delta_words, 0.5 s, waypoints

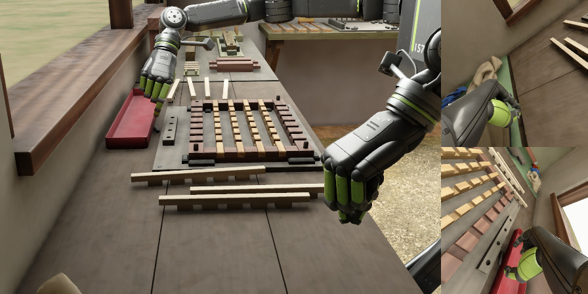R -156 329 1127, -26 97 -1, 2 0 -100, 30, tips 15 16 125, 15 77 125, 6 44 75, -10 40 66, -21 39 60. L 158 293 522, 1 100 1, 98 -1 21, 0, tips 14 -38 123, 19 -49 125, 6 -44 68, -10 -41 60, -21 -40 55. Base. Camera 378, 0 36 93, 100 1 0

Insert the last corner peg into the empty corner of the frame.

R left 2 down 4 away 2 ccw 7 tipleft 2 open 1t500500500i500501500m500500500r500500500l500500499 L right 0t501497499i500498500m500500500r500500500l500500500 B500500500
